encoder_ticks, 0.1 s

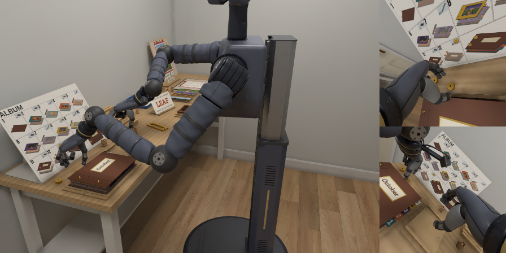R joints 87 16 -106 110 29 -79 100, 522 42 928, 24 4 -97, 96 15 24, 57, tips 15 11 124, 23 82 125, 6 83 125, -10 40 66, -21 39 60. L joints 34 19 -25 87 9 -81 35, 644 228 850, 0 0 -100, -97 -25 0, 47, tips 15 -16 124, 23 -78 125, 6 -79 125, -10 -40 66, -21 -39 60. Torso joints 700. Base. Camera 48 1151 1436, 14 -91 -40, -99 -15 -1
3033,2225,839,3303,2373,1151,3186,57,15,11,124,23,82,125,6,83,125,-10,40,66,-21,39,60,2440,2266,1769,3032,2153,1130,2452,47,15,-16,124,23,-78,125,6,-79,125,-10,-40,66,-21,-39,60,700,0,0,2048

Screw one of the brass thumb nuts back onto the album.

3033,2225,839,3302,2374,1151,3186,56,15,12,124,23,83,125,6,83,125,-10,40,66,-21,39,59,2431,2265,1767,3023,2148,1147,2454,40,14,-20,124,23,-74,125,6,-74,125,-10,-40,66,-21,-39,60,700,0,0,2048
